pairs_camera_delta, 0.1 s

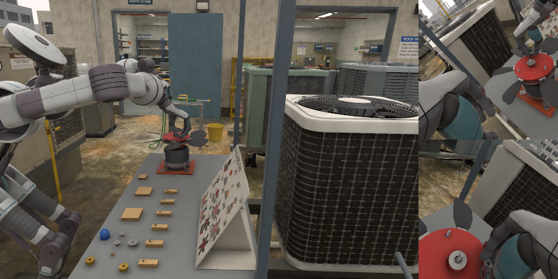R -157 -31 1435, -1 95 31, 99 -4 15, 9, tips 21 43 153, 33 72 155, 9 73 154. L -297 -237 1697, -1 95 31, -93 -12 34, 27, tips 21 -35 153, 34 -81 155, 9 -82 155. Base. Camera 637, 2 -95 -31

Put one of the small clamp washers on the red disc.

R: position x=+0 y=+5 z=+1 rotation rx=-0.5 ry=+0.0 rz=+0.0 grip=-9 thumb thumb_x=+1 thumb_y=+8 thumb_z=-2 index index_x=-1 index_y=-3 index_z=-1 middle middle_x=+0 middle_y=-3 middle_z=-1 | L: position x=+0 y=+0 z=+0 grip=-1 thumb thumb_x=+0 thumb_y=+0 thumb_z=+0 index index_x=+0 index_y=+0 index_z=+0 middle middle_x=+0 middle_y=+0 middle_z=+0 | base forward=+0 left=+0 turn_left=+0.0
